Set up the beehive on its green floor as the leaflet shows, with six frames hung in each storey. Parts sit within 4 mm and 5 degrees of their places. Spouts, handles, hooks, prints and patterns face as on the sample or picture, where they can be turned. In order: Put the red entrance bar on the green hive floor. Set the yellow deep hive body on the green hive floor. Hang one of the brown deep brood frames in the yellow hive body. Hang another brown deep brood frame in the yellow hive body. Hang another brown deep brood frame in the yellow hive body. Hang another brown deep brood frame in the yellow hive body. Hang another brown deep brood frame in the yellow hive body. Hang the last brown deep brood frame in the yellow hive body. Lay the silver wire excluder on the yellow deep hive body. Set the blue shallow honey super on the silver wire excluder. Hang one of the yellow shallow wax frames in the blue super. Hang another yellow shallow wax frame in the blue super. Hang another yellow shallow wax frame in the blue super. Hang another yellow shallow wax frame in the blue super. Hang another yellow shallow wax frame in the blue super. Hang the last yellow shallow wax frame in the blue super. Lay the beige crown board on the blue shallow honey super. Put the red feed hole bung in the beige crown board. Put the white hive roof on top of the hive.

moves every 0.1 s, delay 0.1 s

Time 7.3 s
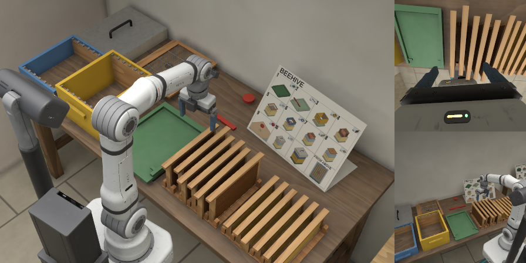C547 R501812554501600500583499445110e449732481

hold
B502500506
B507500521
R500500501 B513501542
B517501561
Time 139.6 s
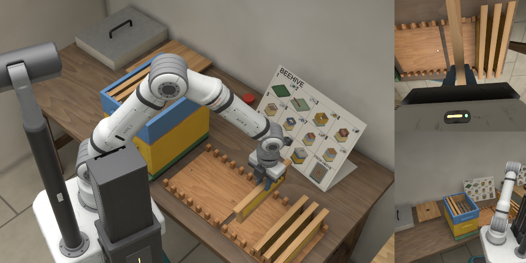C547 R551831508500600499574499432021e476713505

R462473539
R462473539
R462472539
R462472539
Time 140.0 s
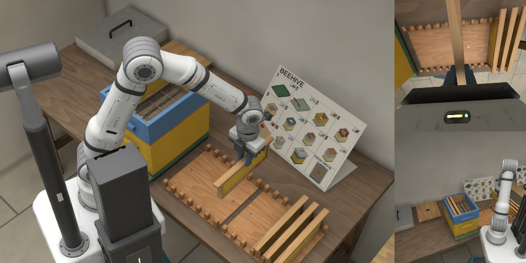C547 R535819524500600499574499432021e460705509

R462473539
R463473539
R463472539
R462472539
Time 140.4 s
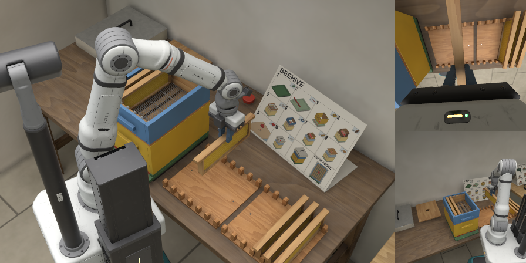C547 R520808539501600499574499432021e444701510

R462472540
R463473540
R463473540
R462473540
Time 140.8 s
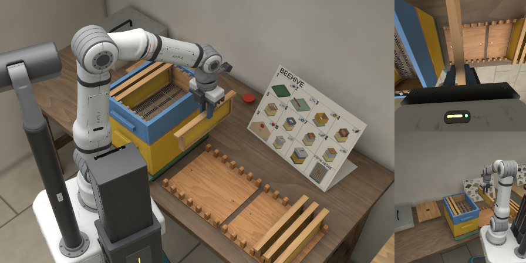C547 R504797555501600499574499432021e433699508

R461476541
R461479542
R460485543
R459489544
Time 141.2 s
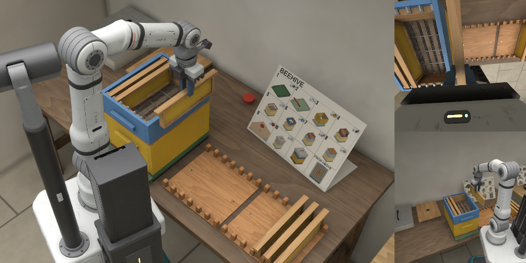C547 R488788571501600499573499432021e429699506

R458494545
R458498545
R459501544
R462502541
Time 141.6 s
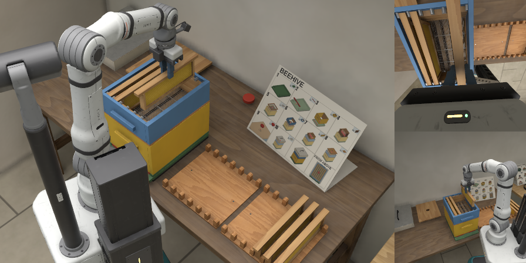C547 R471785588501600499573499432021e430699511

R470503533
R479503523
R489502512
R496501505
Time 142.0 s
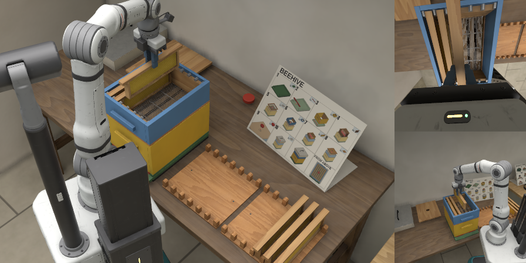C547 R460786600500600500574499432021e430700517

hold
hold
R500509500
R500521500
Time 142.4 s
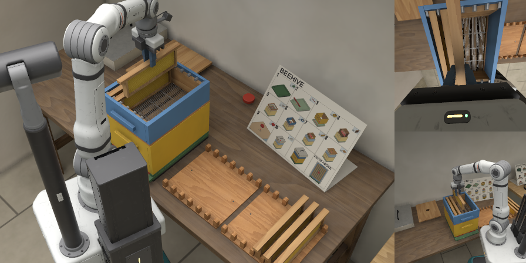C547 R459787601500600500573500432021e430700517

R501535500
R501543500500499499500
R501544500
R500540500
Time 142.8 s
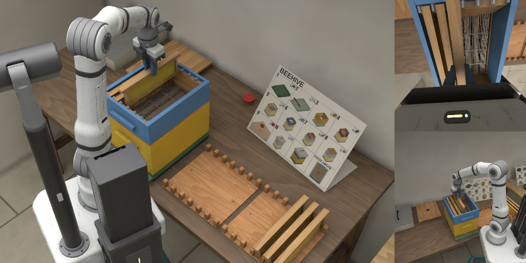C547 R460802601501600500574499433021e432702524

R500530500
R500520499
R500510499
R500505500501500500510
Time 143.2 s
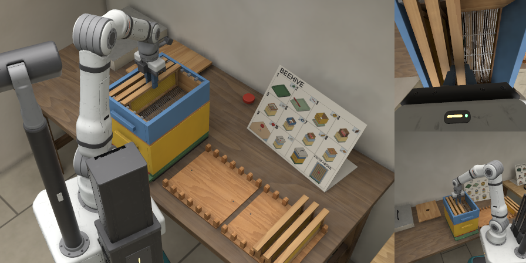C547 R460813601501600500574499433021e434703528

R500501500500500500504
hold
hold
R500500500
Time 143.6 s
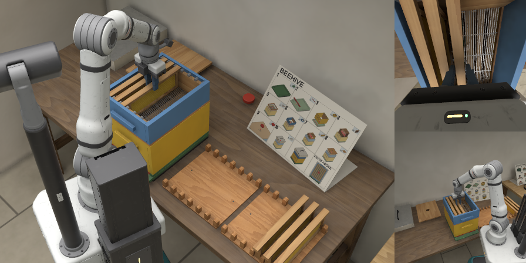C547 R460814601501600500574499433025e434703528

hold
hold
R500489499
R503478496500500500507
R514476484
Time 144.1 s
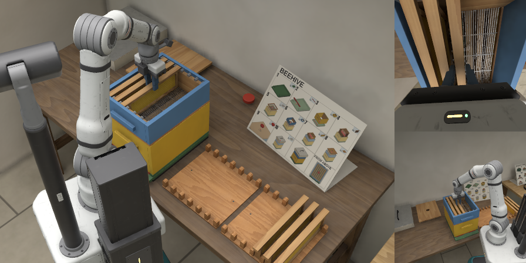C547 R460811601501600500574499433025e433702526

R527483470
R535490460
R537494456
R538497455
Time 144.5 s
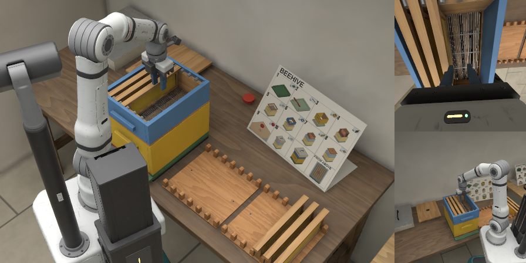C547 R471805588501600500574500433032e433700516

R539499455
R539503455
R538506456
R537512457
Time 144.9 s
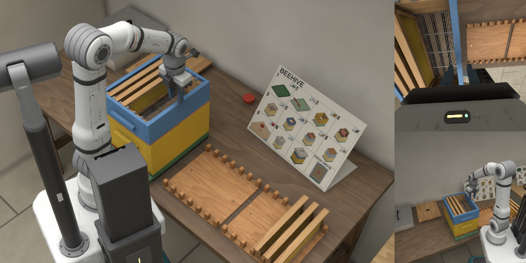C547 R486805570501600500574500433032e433700510

R537517458
R537522458
R536524459
R536524459
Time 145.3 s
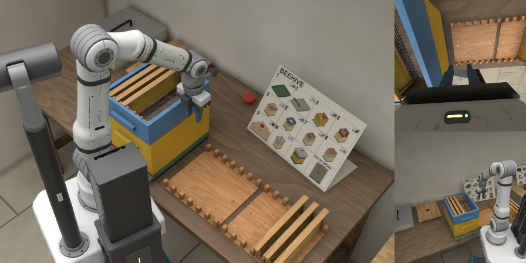C547 R501812553500600500574500433032e440700511

R536524459
R536524459
R536524459
R536524459
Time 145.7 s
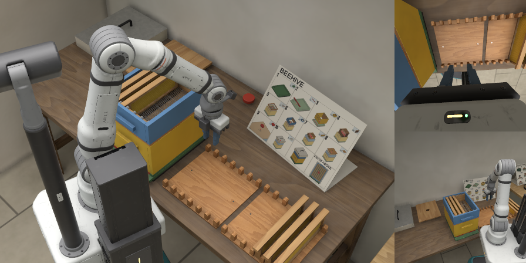C547 R516822536500600500574500433032e452703511

R536524459
R536524459
R536525459
R536525459
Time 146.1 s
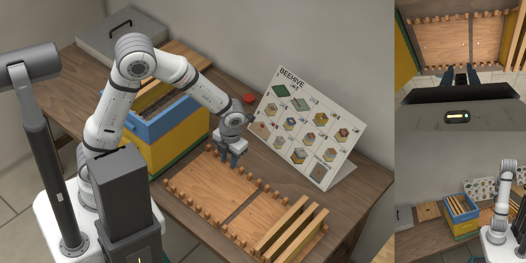C547 R530831520500600500574500433032e467708508

R537524459
R537524459
R536524459
R535525459
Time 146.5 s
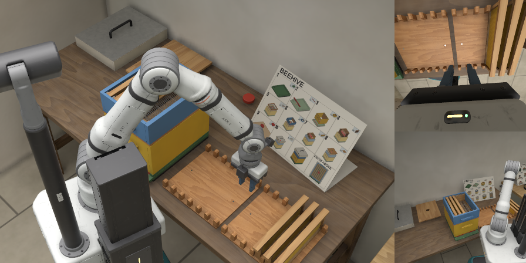C547 R545841503500600500574500433032e482717501

R535524460
R534523461
R532522464
R523521475
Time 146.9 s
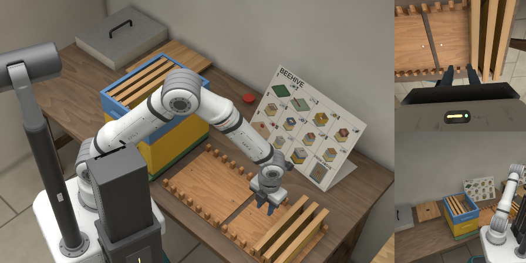C547 R559850487500600500574500433032e495728493

R512519487
R504511495
hold
R501500500500501500500
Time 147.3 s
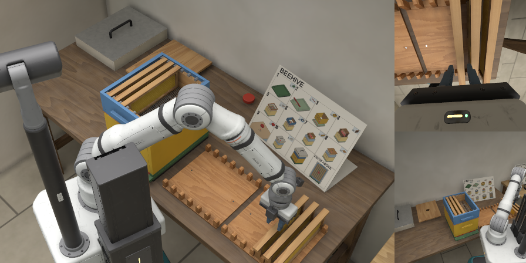C547 R564857482500600500574500433032e499733491

hold
hold
R504504506
R510509512
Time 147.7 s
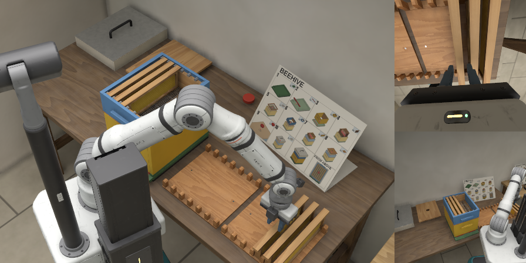C547 R564857482500600500574500432032e500733491

R516515518
R518518520
R513518516
R507516509
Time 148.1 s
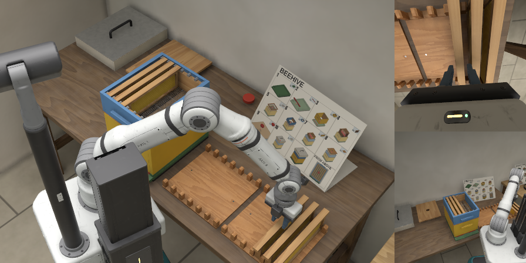C547 R571863489500600500574500432032e506740495

R503509503
R501503501
R500500500
R499500500500500500468
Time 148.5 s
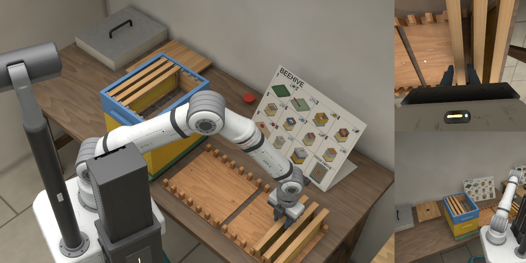C547 R572866490500600500574500432032e507742495

hold
hold
hold
R500498500
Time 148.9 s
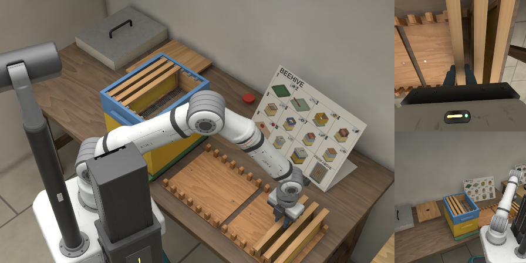C547 R572866490500600500574500432022e507742495

R500489500
R500477500
R499462500
R498451502
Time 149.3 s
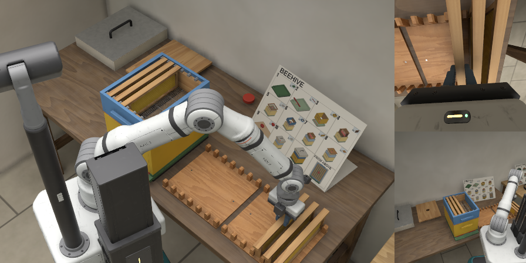C547 R572860490500600500574500432021e503737496

R493446507
R487448513
R478455522
R471463529
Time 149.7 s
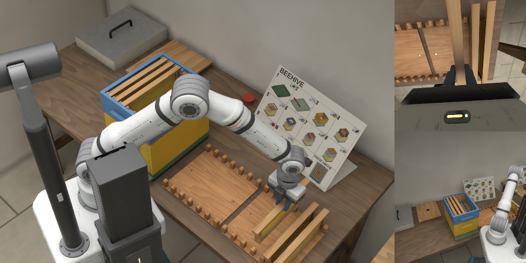C547 R568839494501600500574499432021e491724499

R466470535
R464474536
R464476537
R463476537
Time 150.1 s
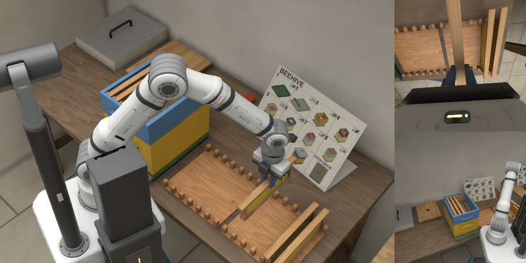C547 R554827507501600499574499432021e477713505

R463476537
R463476537
R464476537
R464476537
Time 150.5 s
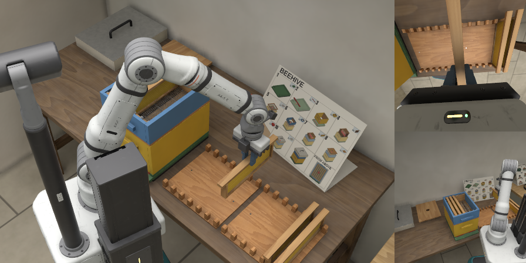C547 R539818523501600499574499432021e461706509

R463476537
R463476537
R463476538
R463476538
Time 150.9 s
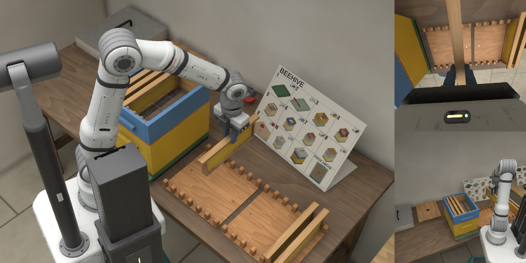C547 R524808537501600499574499432021e447702510

R464476537
R464476537
R464476537
R463476538
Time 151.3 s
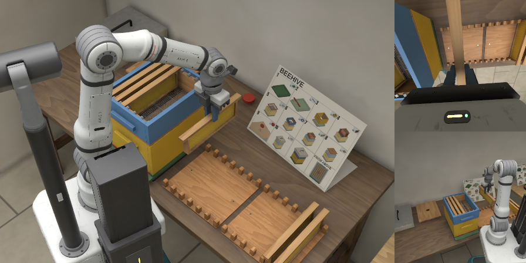C547 R508798552501600499573499432021e436700508

R463476538
R463478539
R463481540
R462485540
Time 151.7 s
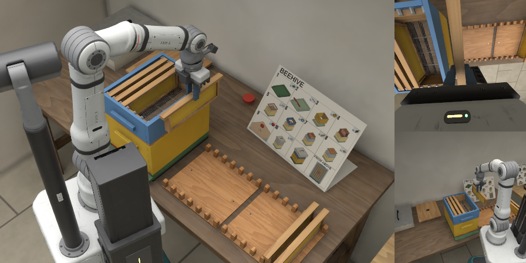C547 R493789567501600500573499432021e430699507

R461490541
R460494541
R461499540
R465501537
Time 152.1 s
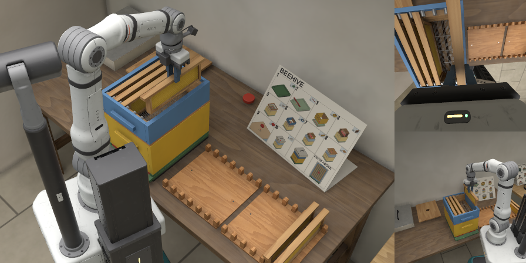C547 R477785583501600500573499432021e429699509

R472503530
R481503521
R490502511
hold
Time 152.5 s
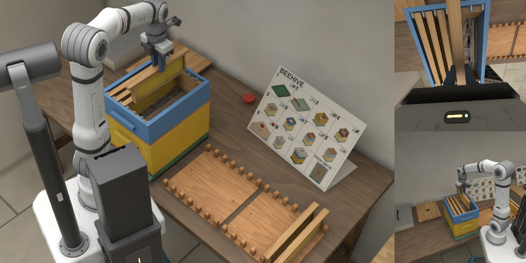C547 R466787594501600500574499432021e430700514

R500500501
hold
hold
hold
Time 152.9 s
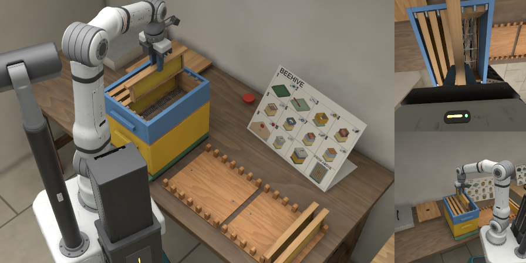C547 R466787595500600500573500432021e430700514

R500509500
R500521500
R500535500499499500500
R501542499
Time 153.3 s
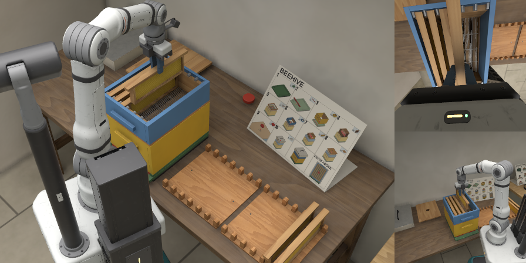C547 R466792595501600500574500432021e431700517

R501544499
R500539499
R500530500
R500520500
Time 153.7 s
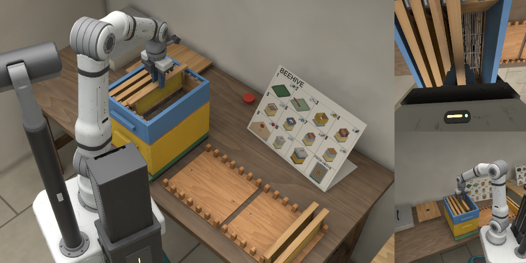C547 R466809594500600499574499433021e435702524

R500511500
R500504499500500500510
R500501500500500500504
R500500500
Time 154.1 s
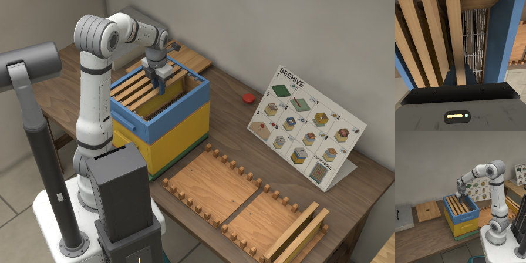C547 R466814594500600499574499433021e435702525

hold
hold
hold
R501488499
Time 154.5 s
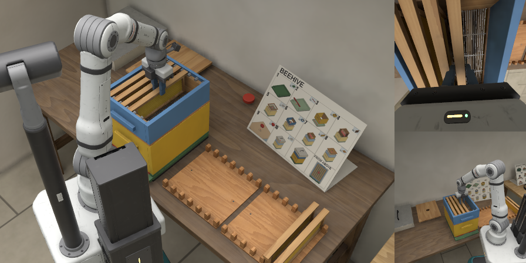C547 R466814595500600499574499433025e435702525

R503478496500500500507
R514476483
R526482470
R535489460
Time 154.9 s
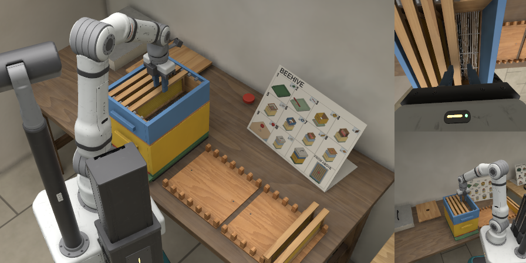C547 R472806588500600500574499433032e434701518

R538495456
R539499455
R539502456
R538508456
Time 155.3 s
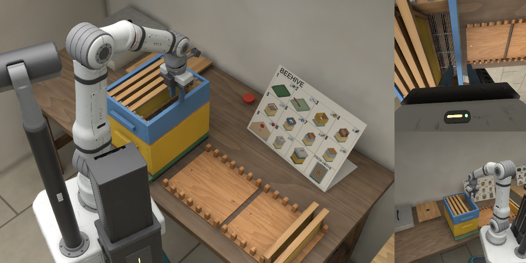C547 R487805570500600500574500433032e434700511

R537515457
R536521458
R537522458
R537522458
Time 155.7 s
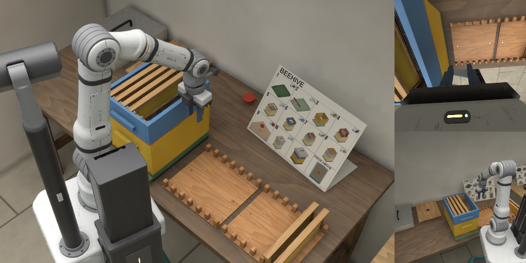C547 R502812553500600500574500433032e439700511

R536523458
R536523459
R537523459
R537522458
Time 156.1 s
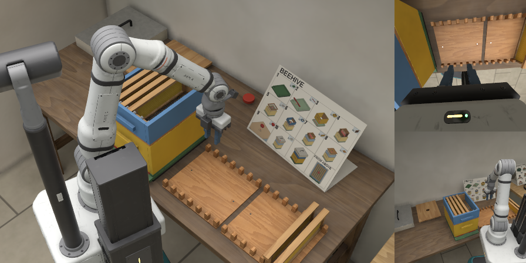C547 R517821537500600500574500433032e451703511

R537522458
R536522458
R536523459
R537523459
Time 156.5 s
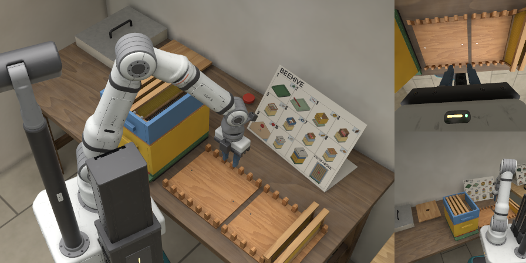C547 R532829520500600500574500433032e465708508

R537523458
R537523458
R536523458
R537522459
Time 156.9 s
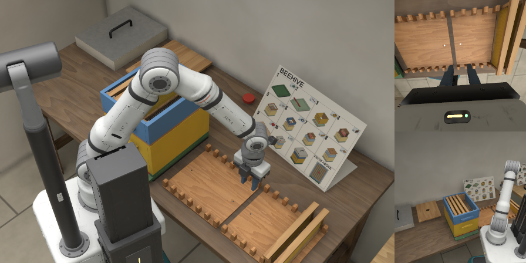C547 R547838503500600500574500433032e480716502

R537522459
R536522459
R536522459
R535522460
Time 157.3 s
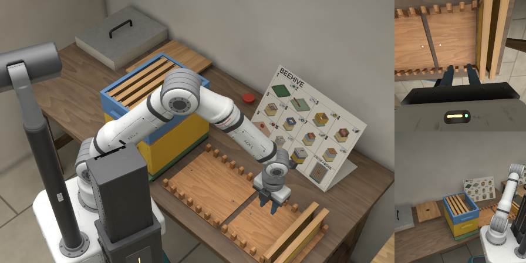C547 R562847486500600499574500433032e494727494

R532521464
R522520475
R512518486
R505511495
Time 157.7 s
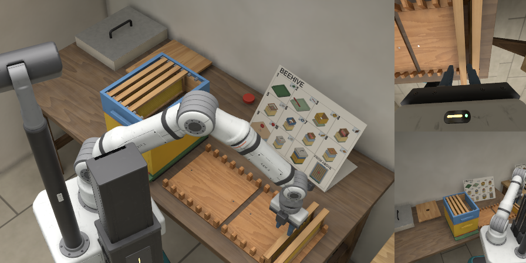C547 R571855475500600499574500433032e502737488

hold
hold
hold
R505505506
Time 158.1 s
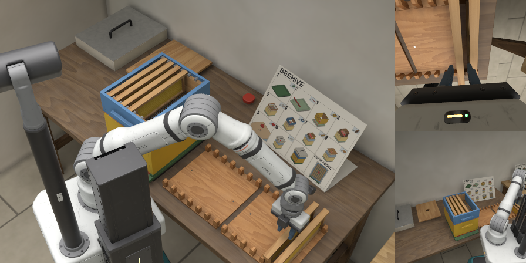C547 R572856474500600499574499433032e503738487

R510510512
R515515518501501500500
R517517520
R513518516
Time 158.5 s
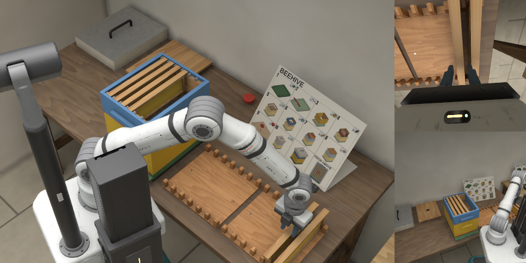C547 R577862481500600500574500432032e507743490

R508516509
R502510503
hold
hold
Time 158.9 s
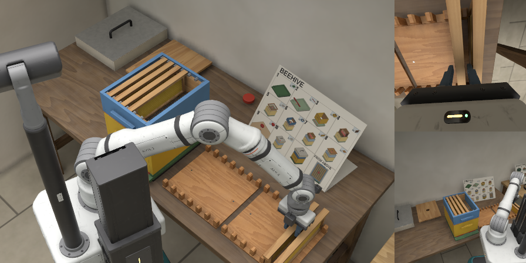C547 R579866483500600500574500432032e510747491

R500499500500500500468
hold
hold
R500500500
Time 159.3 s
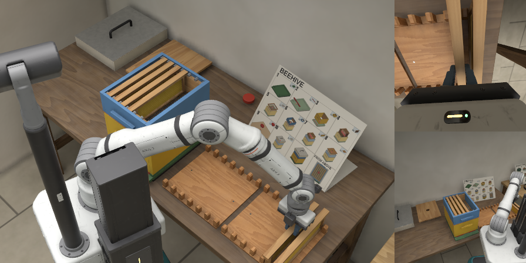C547 R579866483500600500574500432022e510747491

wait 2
R500498500
R500489500
R500477500
R499462501
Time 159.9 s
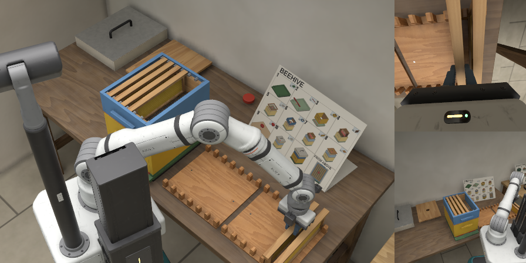C547 R579864483500600500574500432021e508744492

R498451502
R493446507
R486448514
R477456523
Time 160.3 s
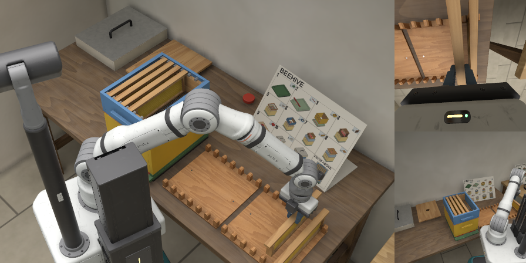C547 R577844485500600500574500432021e499732494

R470464530
R465472535
R464476537
R463478538
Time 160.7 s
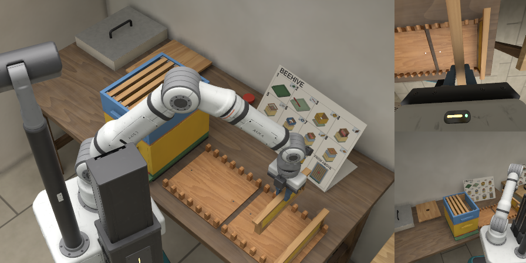C547 R565830497501600500574499432021e486719500

R462477538
R462477538
R462478538
R463478537
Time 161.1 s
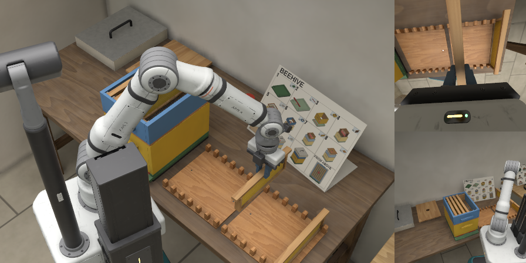C547 R549821512501600500574499432021e471710506

R463478537
R463477538
R463477538
R463477538
